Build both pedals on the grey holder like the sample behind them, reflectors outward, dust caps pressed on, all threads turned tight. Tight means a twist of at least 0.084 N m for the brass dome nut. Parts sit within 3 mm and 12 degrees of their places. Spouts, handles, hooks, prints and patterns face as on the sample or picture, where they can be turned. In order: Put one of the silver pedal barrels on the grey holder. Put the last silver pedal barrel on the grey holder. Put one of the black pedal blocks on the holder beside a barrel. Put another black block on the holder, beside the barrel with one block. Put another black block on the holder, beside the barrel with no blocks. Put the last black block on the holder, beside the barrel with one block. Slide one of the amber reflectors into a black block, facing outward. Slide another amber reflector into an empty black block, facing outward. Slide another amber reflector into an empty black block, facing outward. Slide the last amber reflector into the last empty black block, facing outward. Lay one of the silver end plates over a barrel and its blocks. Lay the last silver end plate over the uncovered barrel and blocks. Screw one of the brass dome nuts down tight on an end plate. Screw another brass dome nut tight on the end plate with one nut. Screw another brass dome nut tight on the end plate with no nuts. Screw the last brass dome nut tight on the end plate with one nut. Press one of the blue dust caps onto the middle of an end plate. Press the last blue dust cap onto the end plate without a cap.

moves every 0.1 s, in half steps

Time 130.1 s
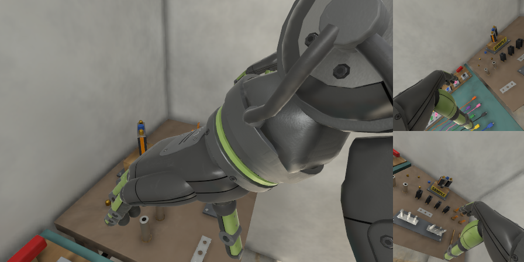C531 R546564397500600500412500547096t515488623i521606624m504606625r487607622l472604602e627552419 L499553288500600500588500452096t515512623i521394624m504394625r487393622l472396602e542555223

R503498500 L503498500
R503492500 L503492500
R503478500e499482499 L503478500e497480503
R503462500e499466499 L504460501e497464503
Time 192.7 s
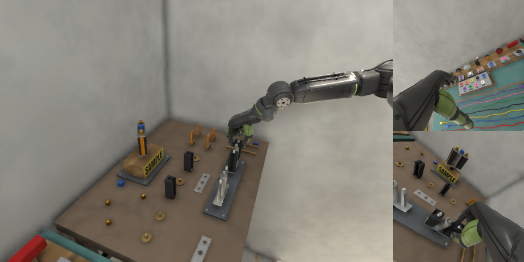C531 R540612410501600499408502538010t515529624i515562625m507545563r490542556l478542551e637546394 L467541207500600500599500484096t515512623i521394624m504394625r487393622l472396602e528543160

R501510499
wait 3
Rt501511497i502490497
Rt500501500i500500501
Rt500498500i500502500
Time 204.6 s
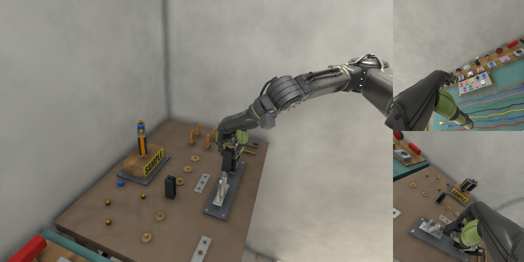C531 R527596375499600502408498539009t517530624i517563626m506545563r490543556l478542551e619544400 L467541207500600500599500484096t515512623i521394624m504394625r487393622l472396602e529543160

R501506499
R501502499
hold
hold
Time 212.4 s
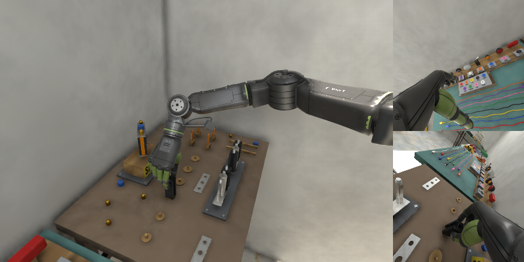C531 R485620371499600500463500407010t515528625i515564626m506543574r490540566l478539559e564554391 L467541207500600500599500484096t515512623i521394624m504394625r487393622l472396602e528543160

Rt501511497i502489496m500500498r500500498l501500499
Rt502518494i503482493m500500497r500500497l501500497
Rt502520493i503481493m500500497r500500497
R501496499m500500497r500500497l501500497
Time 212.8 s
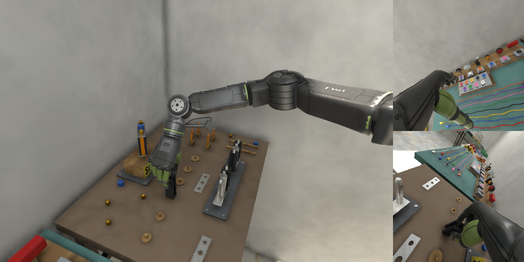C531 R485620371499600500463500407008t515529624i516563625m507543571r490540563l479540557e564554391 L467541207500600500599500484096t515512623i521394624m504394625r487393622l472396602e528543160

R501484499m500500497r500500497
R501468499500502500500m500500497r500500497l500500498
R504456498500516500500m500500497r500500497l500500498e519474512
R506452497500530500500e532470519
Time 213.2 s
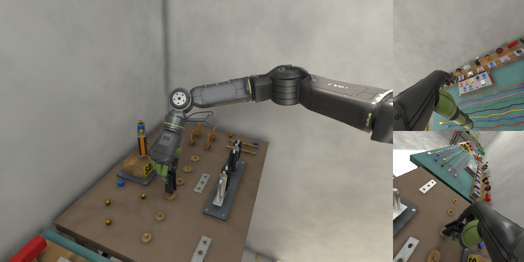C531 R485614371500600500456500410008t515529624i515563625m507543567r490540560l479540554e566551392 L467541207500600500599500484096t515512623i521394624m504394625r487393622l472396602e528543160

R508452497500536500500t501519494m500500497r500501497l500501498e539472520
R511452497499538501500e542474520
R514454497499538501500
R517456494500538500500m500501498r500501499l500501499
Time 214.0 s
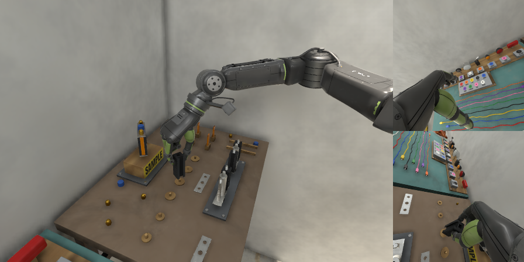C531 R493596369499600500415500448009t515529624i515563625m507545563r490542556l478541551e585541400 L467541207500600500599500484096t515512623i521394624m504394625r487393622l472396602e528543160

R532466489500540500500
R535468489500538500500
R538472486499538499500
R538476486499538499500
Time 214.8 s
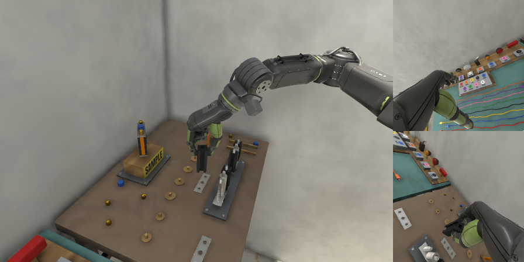C531 R509586365499600501400499502009t515529624i515563625m507545562r490542556l478541551e600541402 L467541207500600500599500484096t515512623i521394624m504394625r487393622l472396602e528543160

R543488486499538499500
R543492486500538500500
R543498486500538500500
R541504486501536499500
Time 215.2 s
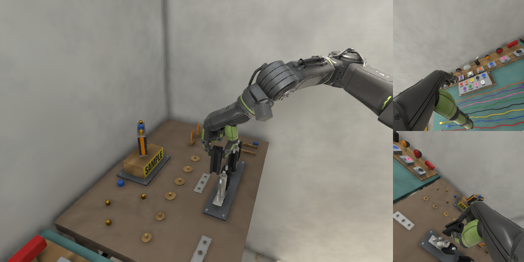C531 R518586362499600501405499531009t515529624i515563625m507545562r490542556l478541551e603541402 L467541207500600500599500484096t515512623i521394624m504394625r487393622l472396602e528543160

R532514489500524497500
R518520492
R508514497
R504504498
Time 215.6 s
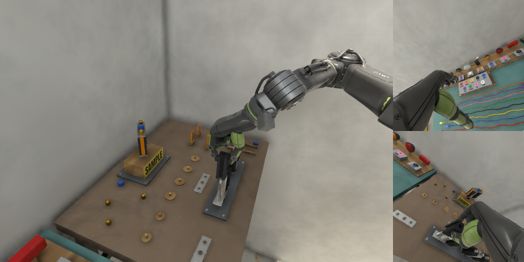C531 R521589361500600500407500537009t515529624i515563625m507545562r490542556l478541551e604542402 L467541207500600500599500484096t515512623i521394624m504394625r487393622l472396602e528543160

hold
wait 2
R500500500501502501500
R500504500
R501508499501502501500
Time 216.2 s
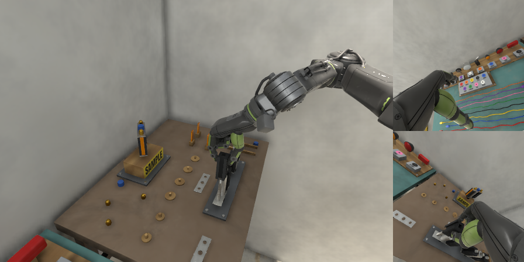C531 R521590361500600501408499538009t515529624i515563625m507545562r490542556l478541551e603542402 L467541207500600500599500484096t515512623i521394624m504394625r487393622l472396602e528543160

R504510498501502501500
R503510500
R503510500
R501510499
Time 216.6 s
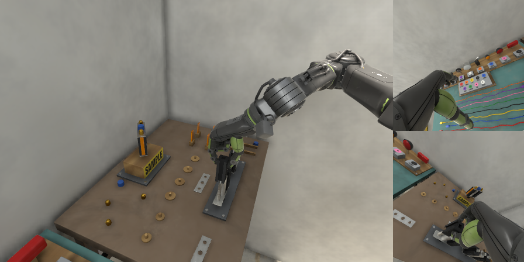C531 R521592361499600502408499539009t515529624i515563625m507545562r490542556l478541551e603542402 L467541207500600500599500484096t515512623i521394624m504394625r487393622l472396602e528543160

R501510499
R501510499
R503508500
R503508500
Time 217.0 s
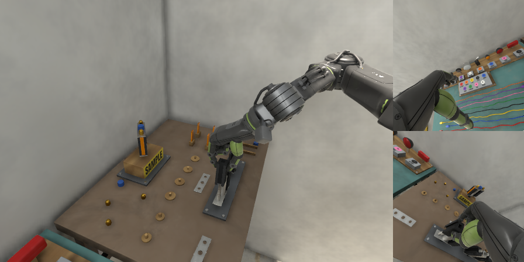C531 R521595361499600502408499539009t515529624i515563625m507545562r490542556l478541551e603543402 L467541207500600500599500484096t515512623i521394624m504394625r487393622l472396602e528543160

R503510500
R501508499
R501504499
hold
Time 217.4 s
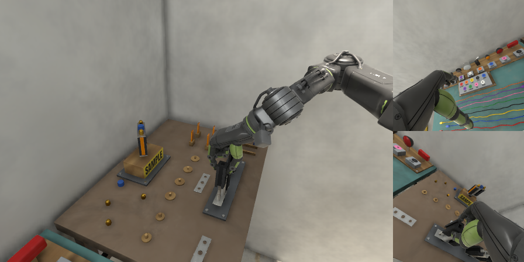C531 R521597361499600502408499539009t515529624i515563625m507545562r490542556l478541551e603543402 L467541207500600500599500484096t515512623i521394624m504394625r487393622l472396602e528543160

hold
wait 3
R501498501
hold
Rt503519494r500501499
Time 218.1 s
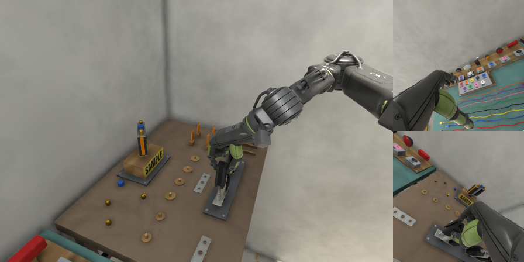C531 R521597361499600502408499539009t515529624i515563625m507545562r490542556l478541551e603543402 L467541207500600500599500484096t515512623i521394624m504394625r487393622l472396602e528543160

hold
hold
R501510499
R501524499
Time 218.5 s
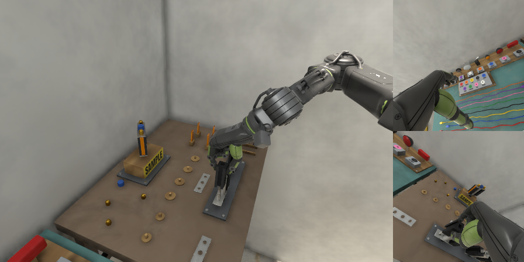C531 R521597361499600502408499539009t516529624i515562625m507545562r490543556l478542551e603543402 L467541207500600500599500484096t515512623i521394624m504394625r487393622l472396602e528543160

R501538499
R501546499
R501548499e486500500
R503542500
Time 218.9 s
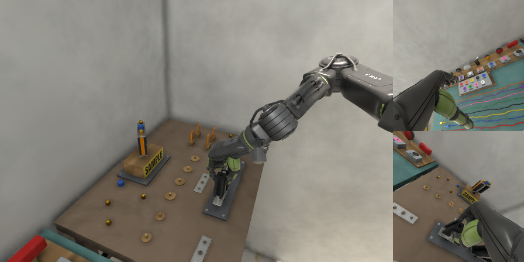C531 R521608361499600501408499539009t516529624i515562625m507545562r490543556l478542551e601544402 L467541207500600500599500484096t515512623i521394624m504394625r487393622l472396602e528543160

R503532500
R503522497
R503508497
hold
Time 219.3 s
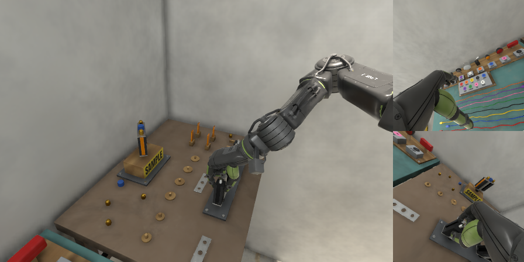C531 R521613361499600501408499539009t516529624i515563625m507545562r490543556l478542551e599545402 L467541207500600500599500484096t515512623i521394624m504394625r487393622l472396602e529543160

hold
Rt501510497i502490497
Rt500499500i500499500
Rt500498500i500502500
Rt500496500i500504500
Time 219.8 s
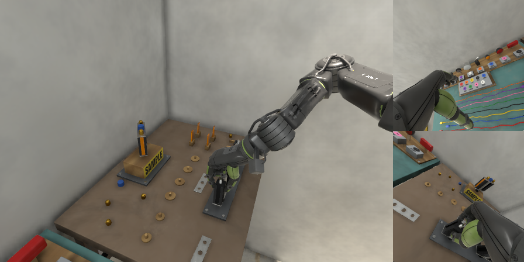C531 R521613361499600501408499539011t515528624i515564625m507545562r490543556l478542551e599545402 L467541207500600500599500484096t515512623i521394624m504394625r487393622l472396602e529543160

Rt500493500i500507500m500500502r500499502l500499502
Ri500507500m500499506r501497503l500499504
Rt500497500r500498506l500499503
Rm500500506r500499504l501499505
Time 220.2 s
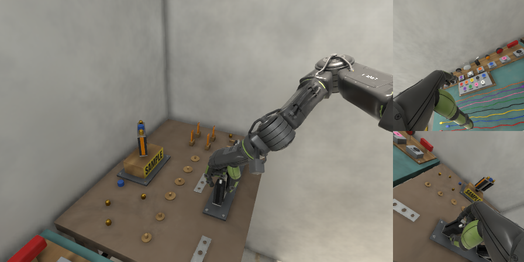C531 R521613361499600501408499539021t515521624i515572625m507544567r490540559l478540554e599545402 L467541207500600500599500484096t515512623i521394624m504394625r487393622l472396602e529543160

Rm499500506
Rr500500502l501499504
Rm500499503r500500502l500500502
Rr500500502
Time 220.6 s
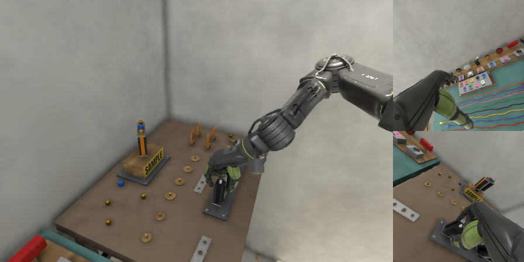C531 R521613361499600501408499539022t515522624i516573625m506544573r490540563l479539559e599545402 L467541207500600500599500484096t515512623i521394624m504394625r487393622l472396602e529543160

R500488500m500500501r500500502l500500501
R500472500r500500502
R502452507r500500502
R502438521
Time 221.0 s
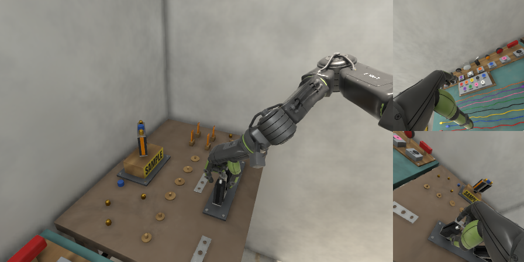C531 R521609361499600501408499539021t515522624i516573625m506544574r490540565l478539560e601544402 L467541207500600500599500484096t515512623i521394624m504394625r487393622l472396602e529543160

R501440545
R499454576
R497468596e556510496
R497480605e548514493
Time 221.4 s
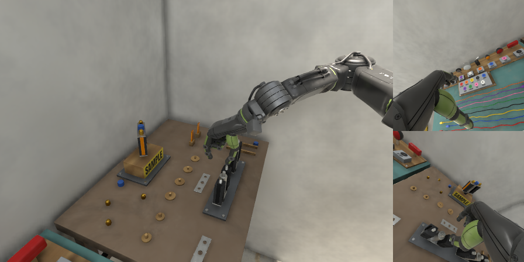C531 R520598373499600502408499539021t515522624i516573625m506544574r490540566l478539560e612544401 L467541207500600500599500484096t515512623i521394624m504394625r487393622l472396602e528543160

R497488605e538512492
R497492605500500500500e525504494
R497500605e515502495
R497504605500500500500e506502497
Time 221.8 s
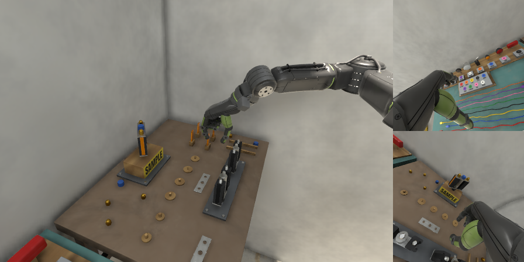C531 R519596399500600501408499539021t515522624i516573625m506544574r490540566l478539560e618546400 L467540207500600500599500484096t515512623i521394624m504394625r487393622l472396602e528543160

R499510603
R499514603
R498522600
R497530596
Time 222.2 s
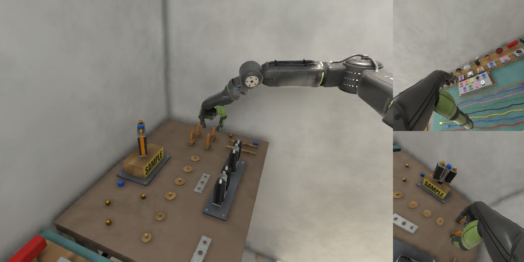C531 R518599419500600500408500539021t515522624i516573625m506544574r490540566l478539560e616545401 L467541207500600500599500484096t515512623i521394624m504394625r487393622l472396602e528543160

R499538585
R500546566500500500500
R500546541
R502540518
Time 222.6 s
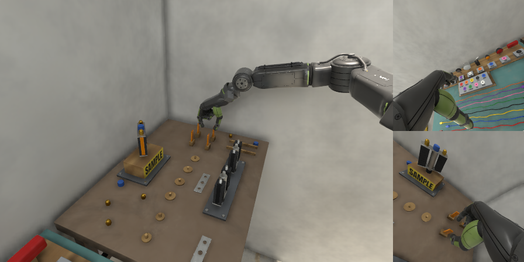C531 R517610436500600499408500539021t515522624i516573625m506544574r490540566l478539560e609545402 L467541208500600500599500484096t515512623i521394624m504394625r487393622l472396602e528543160

R503526503
R503510497501500501500
hold
hold
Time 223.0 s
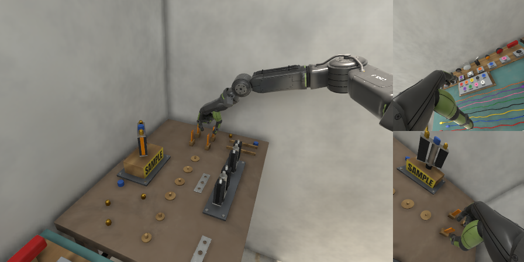C531 R517614437499600500408499539021t515522624i516573625m506544574r490540566l478539560e608545402 L467540207500600500599500484096t515512623i521394624m504394625r487393622l472396602e528543160

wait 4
R501496496
hold
hold
hold
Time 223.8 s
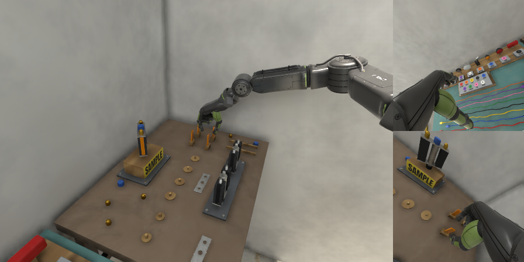C531 R517614437499600500408499539021t515522624i516573625m506544574r490540566l478539560e608545402 L467540208500600500599500484096t515512623i521394624m504394625r487393622l472396602e528543160

R503510497500502500500t500509500i500490500
R503522494500504500500t500504500i500495499r500500499l501500499
R501524496i500497500r500501500l501500500
R501518499t500503500i500496500r500501500
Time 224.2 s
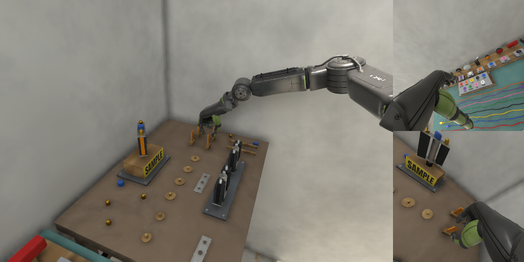C531 R517618436499600500408500540014t515526624i516567625m506544574r490540566l479539559e607545402 L467540208500600500599500484096t515512623i521394624m504394625r487393622l472396602e528543160

Rt500503500i500497500r500500501
Ri500496500
hold
Rt501508498i501490497m500500498r500500498l500500498
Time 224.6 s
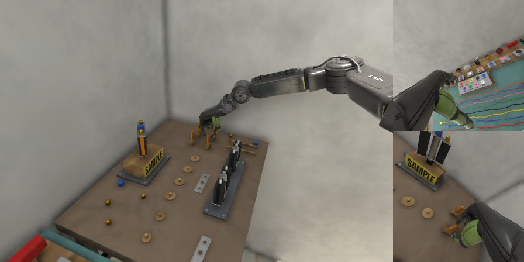C531 R517619437499600500408500540009t515529624i516563625m506544574r490540566l479539560e607545402 L467540208500600500599500484096t515512623i521394624m504394625r487393622l472396602e528543160

Rt500502500i500497499m500499500r500500499l500500499
Rt500508498i501492498m500500498r500500498l500500498
Rt499497501i499504501m500500501r500500501l500500501
Rt499500501i499501502
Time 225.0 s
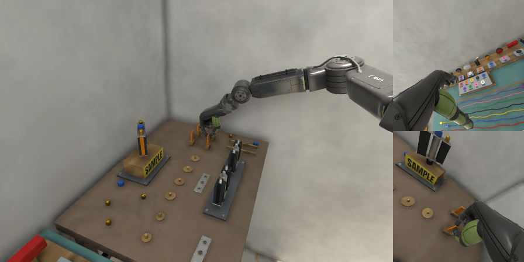C531 R517619437499600500408500540000t516535623i516556624m506544573r490540565l479539558e607545402 L467541208500600500599500484096t515512623i521394624m504394625r487393622l472396602e528543160

Rt499500502i499501502
Rt500503501i500497501
Rt500505500i501494500
Rt500506500i501494500
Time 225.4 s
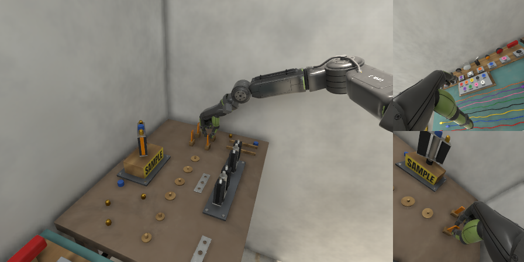C531 R517619437499600500408500540000t515536625i516556626m506543574r490540566l479539560e607545402 L467541208500600500599500484096t515512623i521394624m504394625r487393622l472396602e528543160

Rt500506500i501494500
Rt500501499i500497499
Rt501505498i501493498r500500499l500500499
Rt501510496i502489496m500500497r500500497l500500497
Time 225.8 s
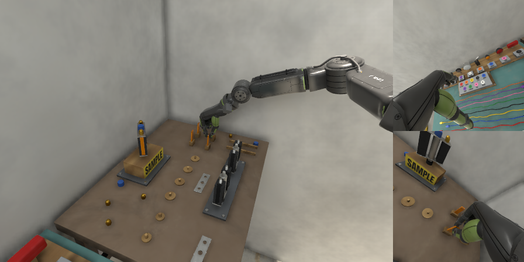C531 R517619437499600500408500540000t515537625i516554626m506544574r490540566l479539559e607545402 L467541207500600500599500484096t515512623i521394624m504394625r487393622l472396602e528543160

Rt501512496i502487495
R501484496t501512496m500500497r500500497l501501497
R501468496i502489496m500500497r500500497l501501498
R501450496501490501500m500500497r500500497l501501498
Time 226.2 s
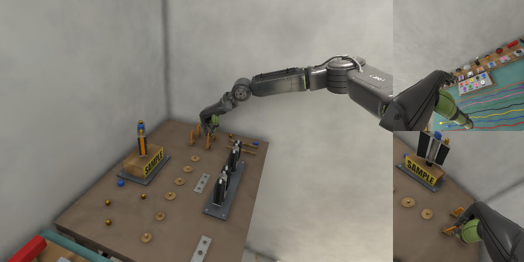C531 R517616436499600500408500540000t515538624i516552626m506544570r490540562l479540556e608545402 L467541208500600500599500484096t515512623i521394624m504394625r487393622l472396602e528543160

R501440493501480501500m500500497r500500497l500500498
R504436487500472500500
R506436479499466501500t502511496m500500497r500501497l500500498
R506440467499462501500
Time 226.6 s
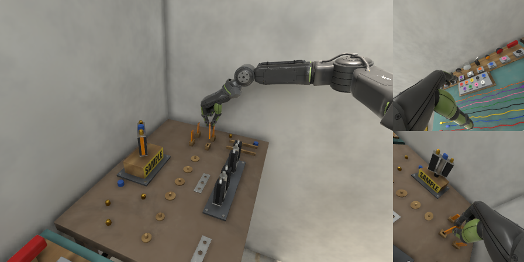C531 R517603434498600500402498522000t515539624i517553626m506544567r491540559l479540553e611544401 L467540207500600500599500484096t515512623i521394624m504394625r487393622l472396602e528543160

R507444460499462501500m500500497l500501498
R507450455499462501500m500501498r499501499
R510456449499462501500
R511462445500462500500
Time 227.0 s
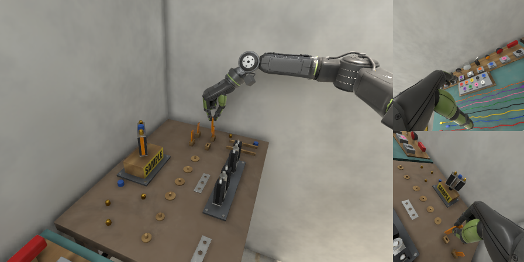C531 R519594426498600499400498497000t515539624i517553626m506544564r490541557l478541552e614544401 L467540208500600500599500484096t515512623i521394624m504394625r487393622l472396602e528543160

R511464442500464500500m500501499r500501499l500501499
R510468440499464501500
R511474439497462500500
R512476437499462501500
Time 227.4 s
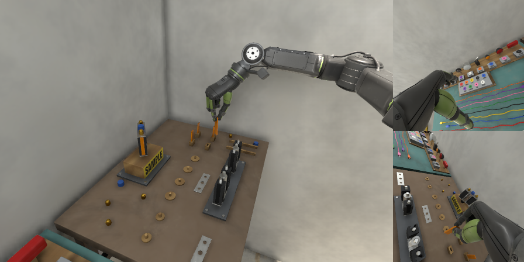C531 R521587413497600498406497466000t515539624i517553626m506545563r490542556l478542551e616544401 L467541207500600500599500484096t515512623i521394624m504394625r487393622l472396602e528543160

R512478437499462501500
R512482437499464501500
R512486435499464501500
R512490435499462501500
